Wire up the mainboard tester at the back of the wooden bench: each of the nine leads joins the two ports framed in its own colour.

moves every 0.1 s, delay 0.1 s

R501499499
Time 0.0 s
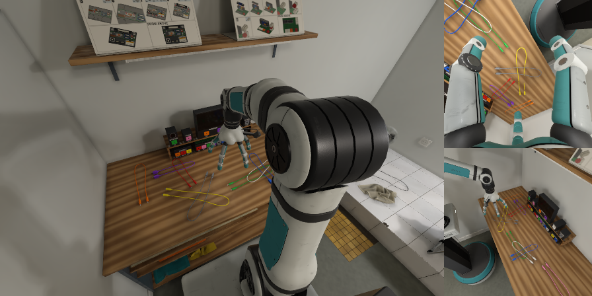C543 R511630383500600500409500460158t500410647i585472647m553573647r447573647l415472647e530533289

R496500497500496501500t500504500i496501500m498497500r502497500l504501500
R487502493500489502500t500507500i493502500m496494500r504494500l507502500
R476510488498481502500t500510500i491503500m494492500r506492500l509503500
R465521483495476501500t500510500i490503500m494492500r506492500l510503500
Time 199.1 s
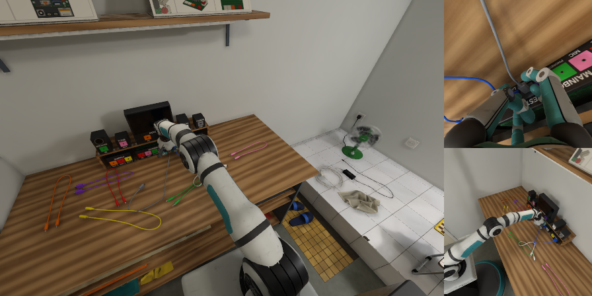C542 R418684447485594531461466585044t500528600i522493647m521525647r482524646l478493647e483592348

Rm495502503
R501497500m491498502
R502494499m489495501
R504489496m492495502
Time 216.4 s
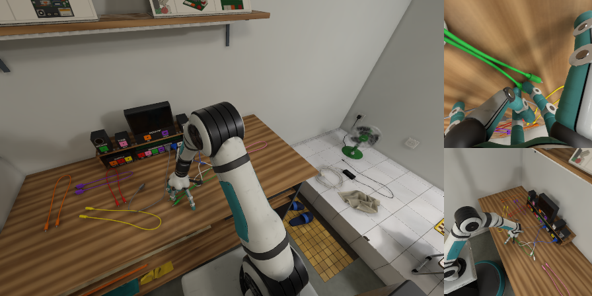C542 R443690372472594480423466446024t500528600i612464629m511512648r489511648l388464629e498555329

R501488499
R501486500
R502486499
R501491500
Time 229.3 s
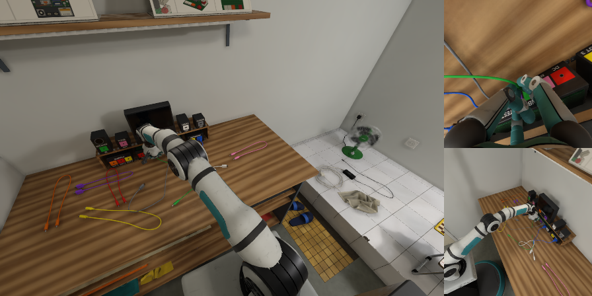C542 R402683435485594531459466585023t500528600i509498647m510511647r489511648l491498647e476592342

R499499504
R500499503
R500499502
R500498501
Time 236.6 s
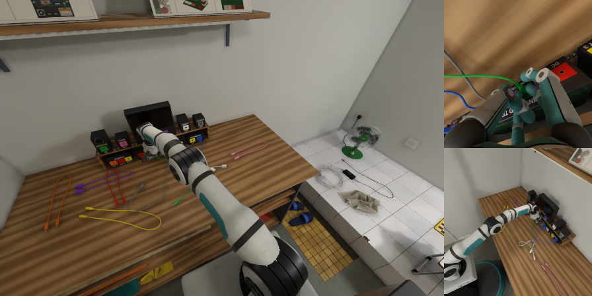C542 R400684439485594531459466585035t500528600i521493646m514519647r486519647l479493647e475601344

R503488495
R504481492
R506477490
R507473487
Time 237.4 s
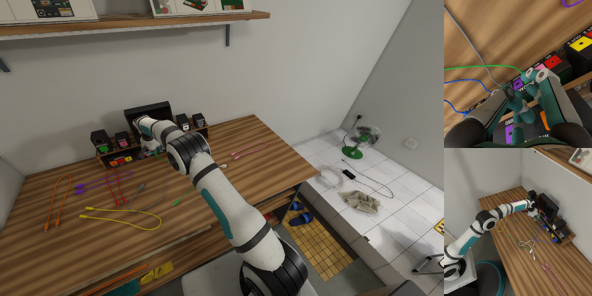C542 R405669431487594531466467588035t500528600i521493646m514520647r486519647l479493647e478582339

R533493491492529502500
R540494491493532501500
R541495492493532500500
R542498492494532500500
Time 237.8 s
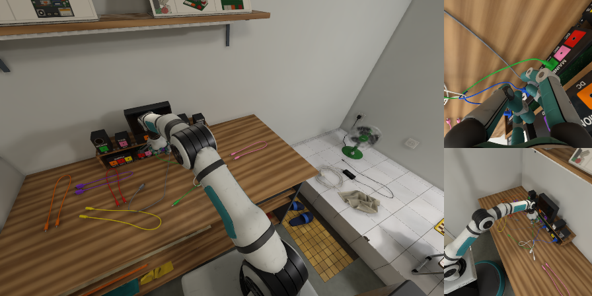C542 R419667427497597524508476597035t500528600i521493646m514520647r486519647l479493647e482575338

R542500493494533500500
R543500493495533499500
R543500494496532498500
R542501494497532497500
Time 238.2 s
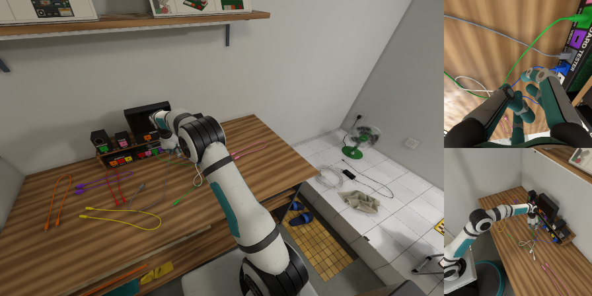C542 R435667425506599516548483586035t500528600i521493646m514520647r486519647l479493647e488569337

R542502495497532497500
R542504495498532497500
R542504495499533496500
R540504495499533495500
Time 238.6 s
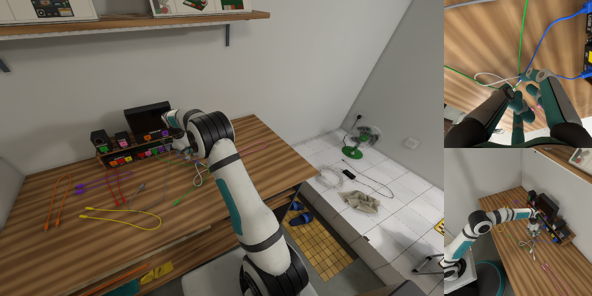C542 R455668422516598506585483550035t500528600i521493646m514520647r486519647l479493647e494566338

R539505495499532495500
R539507495500532494500
R537507496501532494500
R534509497502532493500
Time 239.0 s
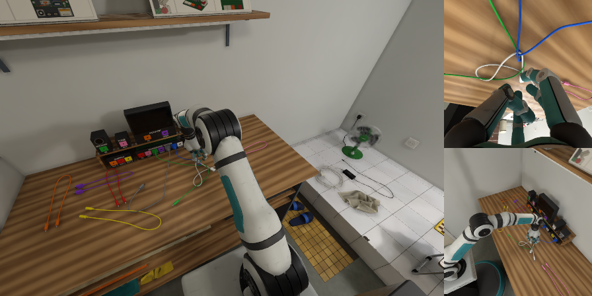C542 R472671420525597496597476505035t500528600i521493646m514520647r486519647l479493647e498565341

R530511497502531492500
R521511498502525493500
R512508498501517495500
R505504499501509498500
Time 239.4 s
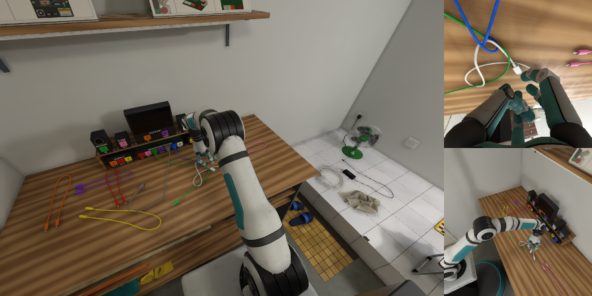C542 R482676419531594487588467466035t500528600i521493646m514520647r486519647l479493647e501568345

hold
hold
hold
Ri512496500m503503500r497504499l488496500
Ri514495501l486495501
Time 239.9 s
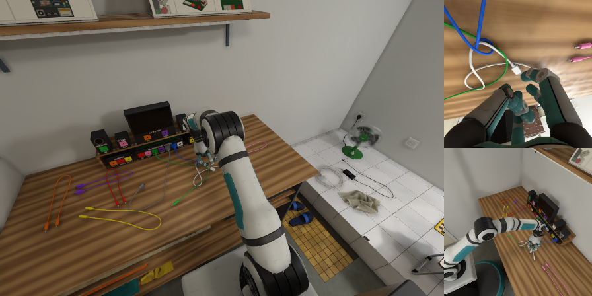C542 R483677419531594486586466461035t500528600i521493646m514520647r486519647l479493647e501569345

Ri526492506l474491506
Ri526492504r499502500l474491504
Ri526491502m500501500l474491502
Ri527491499l473491499
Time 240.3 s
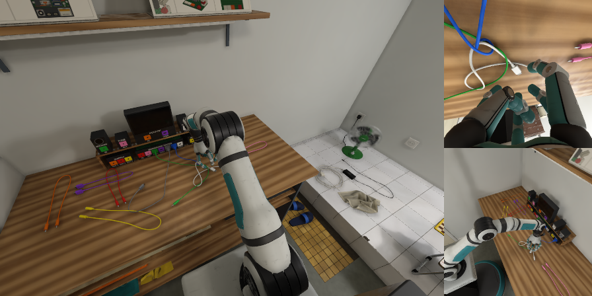C542 R483677419531594486586466461040t500528600i539487650m517522647r484523646l460487650e501569345

Ri527491497l473492497
Ri527491494l473492494
Ri526492491l474492491
Ri526492488l474492488
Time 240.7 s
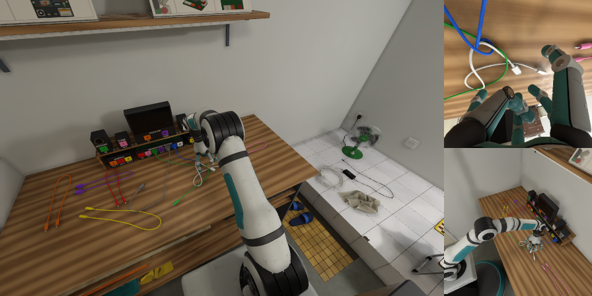C542 R483677419531594486586466461041t500528600i575476649m517523647r484523646l424476649e501569345

Ri525492486l475492486
Ri521493486l479493486
Ri504499498l495498497
Ri507498495l494498495
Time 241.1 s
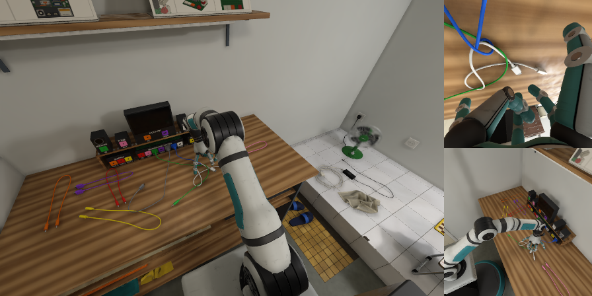C542 R483677419531594486586466461041t500528600i605466635m517523647r484523646l395466635e501569345

Rl497499497
hold
hold
hold
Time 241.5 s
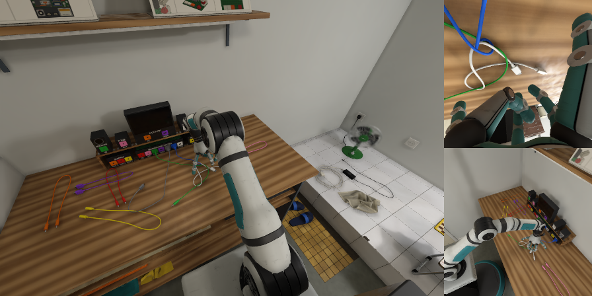C542 R483677419531594486586466461041t500528600i610464631m517523647r484523646l390464631e501569345

hold
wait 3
R502508499500503500500
R503518499500506500500
R504523498500507500500
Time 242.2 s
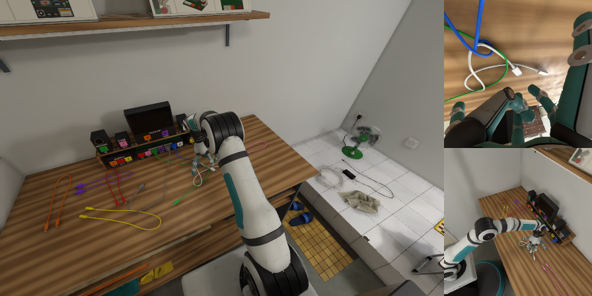C542 R483679419530594485584466459041t500528600i611464630m517523647r484523646l389464630e501570346

R503521498500507500500
R502518499
R501515500
R501512499
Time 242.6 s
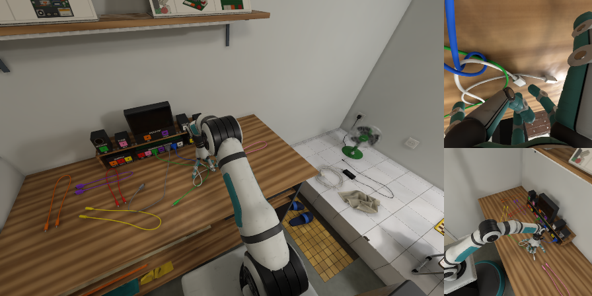C542 R484687418530594482581466452041t500528600i611464630m517523647r484523646l389464630e500575349

R501509499
R500506500
R499503501
R497502502l500499500
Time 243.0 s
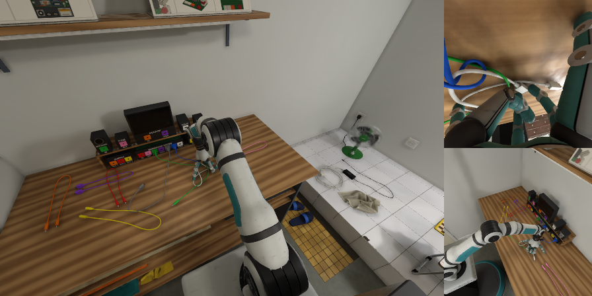C542 R484692418529594482581466453041t500528600i611464630m517523647r484523646l388465629e500578351

R494501503i499499500
R492501504i497499501
R492501504i495498502
R495500502
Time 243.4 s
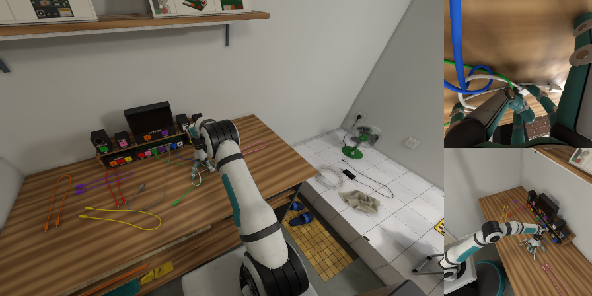C542 R481692420529594482581466453041t500528600i611465630m517523647r484523646l387466628e499580351

R499499500i499496500
Ri503495497
Ri506495495
R501500499i507498494
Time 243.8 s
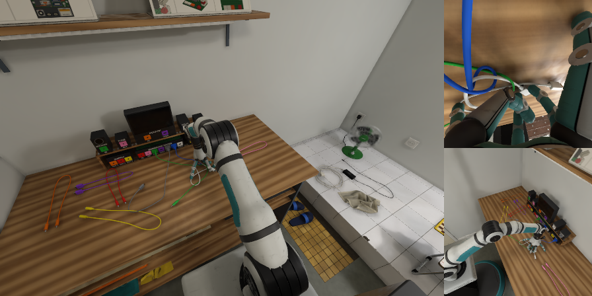C542 R480692421529594483581466453041t500528600i610462630m517523647r484523646l387465628e498581351

Ri506501495
Ri500503501
Ri498503502
Rm493490501r507490501
Ri498501502
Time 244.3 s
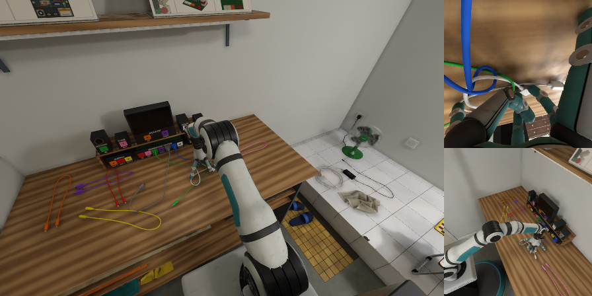C542 R480692420529594482581466453041t500528600i614463627m517523647r484523646l387465629e498581351

Ri499500501m493490500
Rm491488497r508491499
Rm489487495r511491497
Rm489488495r512491497
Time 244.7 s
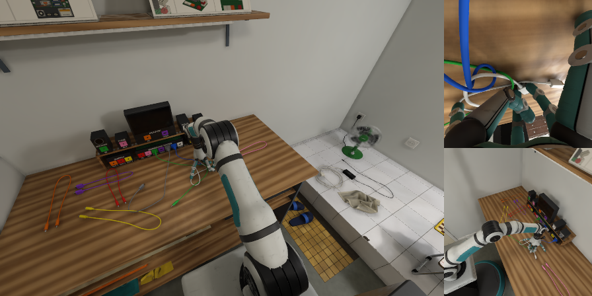C543 R476694414530594482581465452033t500528600i612464629m514518650r485517650l387464629e493584345

Rm489491495r512492496
Rm489493496
Rm489496496r512493495
Rm489497497r512493495
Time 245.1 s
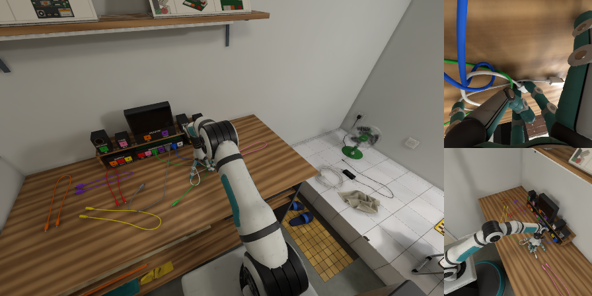C543 R476694414530594482581465452029t500528600i612464629m515514650r486515651l388464629e493584345

Rr512492495
hold
Rm489498497r512491494
R501503499
R501501499
R501498499m489499497r512491494
R501494499
R501488500
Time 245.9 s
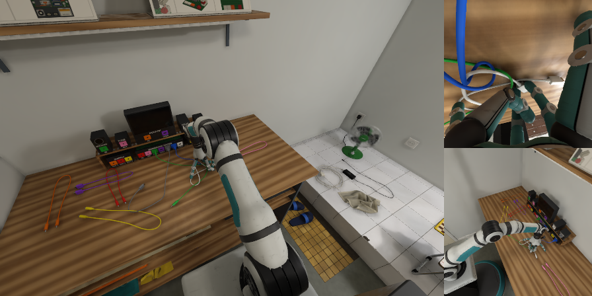C542 R480691420530594482581465453028t500528600i612464629m515514651r487513651l388464629e498580351

R500482501
R500478503
R499476504
R499477504
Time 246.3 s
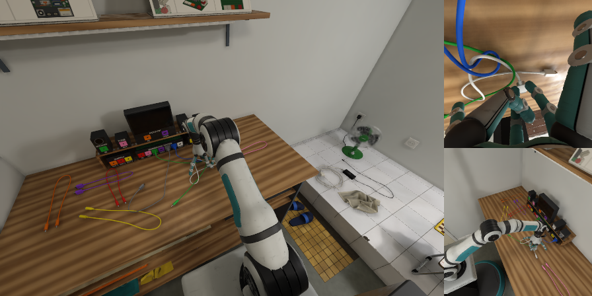C542 R480684421529594483581466453026t500528600i612464629m515515651r488507649l388464629e499577350

R499480504
R499486503
R500493501
Rr510499497
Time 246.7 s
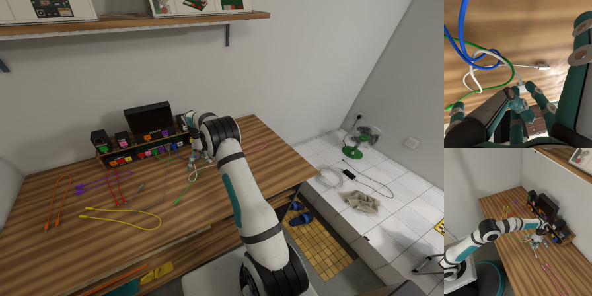C542 R479676423529594483581466453026t500528600i612464629m515515651r488507648l388464629e499576349

hold
R501499500m489497496r510500497
hold
hold
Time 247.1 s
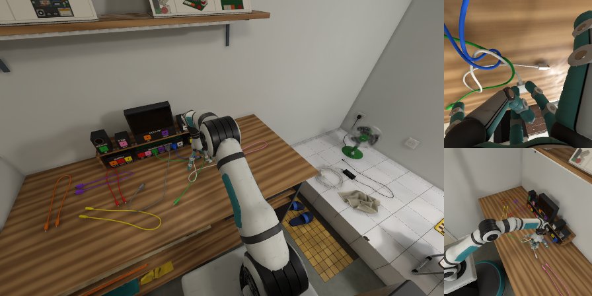C542 R479676423529594482581466453026t500528600i612464629m515515651r488506648l388464629e499576349

hold
Ri496501503l505501503
Ri481506513l519506514
Ri476508515l524508515
Ri475508513l525508513
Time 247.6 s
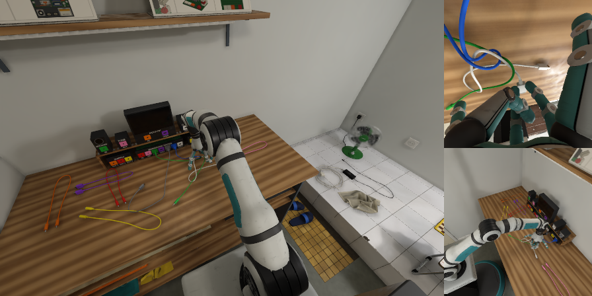C542 R479676423529594482581466453026t500528600i607465633m515515651r488506648l393465633e499576349

Ri474509510l526509510
Ri476508508l524508508
Ri479507506l521507506
Ri481506504l519506504
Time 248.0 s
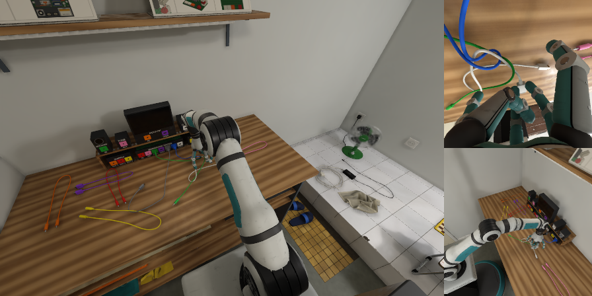C542 R479676423529594482581466453026t500528600i576475648m515515651r488506648l424475648e499576349

Ri481506503l519506503
Ri482506502l518506502
Ri482506501l518506501
hold
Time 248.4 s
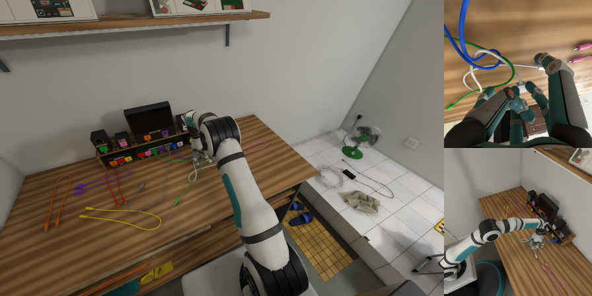C542 R479676423529594482581466453026t500528600i556482653m515515651r488506648l444482653e499576349

Ri498501498l502501498
Ri476508494l524508494
Ri484505499l516505499
hold
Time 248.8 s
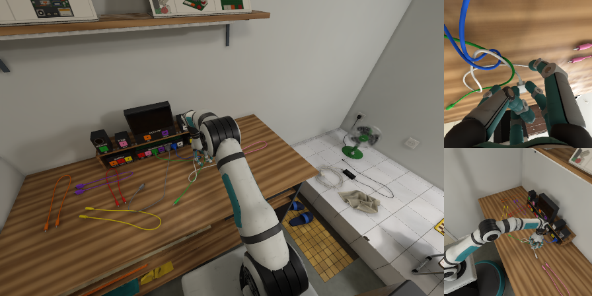C542 R479676423529594482581466453026t500528600i540487652m515515651r488506648l460487652e499576349

Ri488504499l512504499
Ri484505497l516505497
Ri483505496l517505496
Ri487504496l513504496
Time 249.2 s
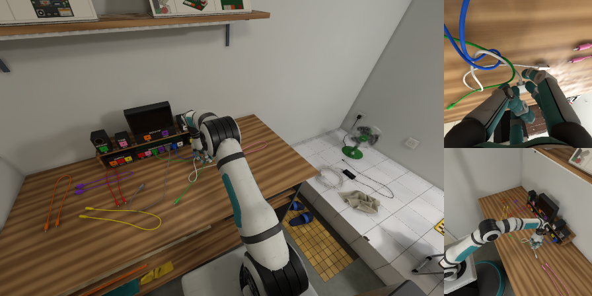C542 R479676423529594482581466453026t500528600i521493651m515515651r488506648l479493651e499576349

hold
hold
hold
Rm490494496
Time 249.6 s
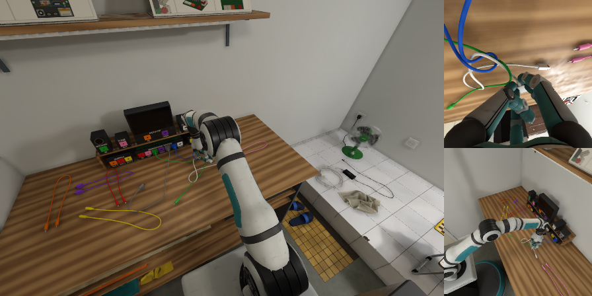C542 R479676423529594482581466453028t500528600i513495649m514515650r486510650l491496647e499576349

Ri491505495m490493496
Rm490492496
Ri493503496l502503499
Ri496501498r513496495l503504498
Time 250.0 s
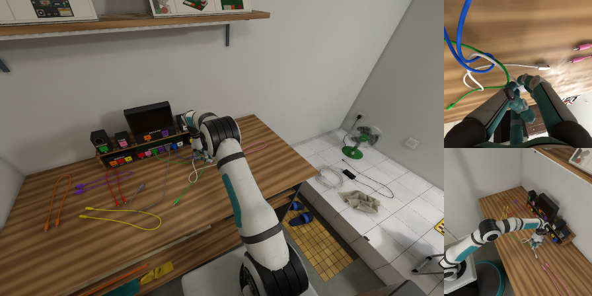C542 R479676423529594482581466452027t500528600i511496648m514513650r486510650l491496647e499576349

Ri497500499m489496497l505505498
Ri498500500m489497497l506506497
hold
Rl501501499
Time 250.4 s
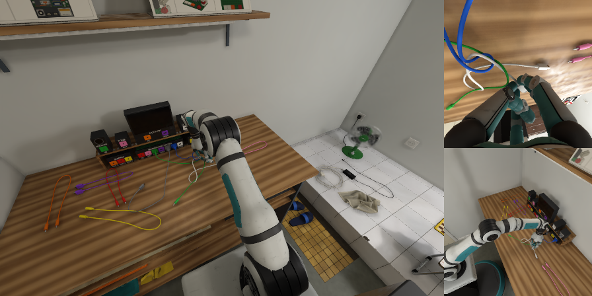C542 R479676423529594482581466452027t500528600i510497648m515512651r487510650l492497647e499576349

hold
Rl500501498
Rl500502497
R501498499l501502497
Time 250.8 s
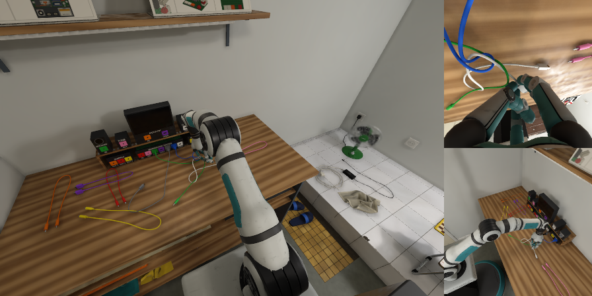C542 R479676423529594482581466452027t500528600i510497648m515512651r487510650l492497647e499576349

R501495500500495502500l501503498
R499492500499489504500i496501498l501503500
R497490501498484506500
R495490503498480507500
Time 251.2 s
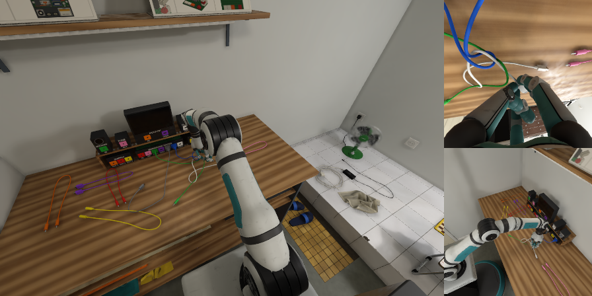C542 R479674423528595484585468459027t500528600i510497648m515512651r487510650l493497645e500574348

R493489504499478507500
R492490504499478507500
R491491505500478507500
R491492506500477506500
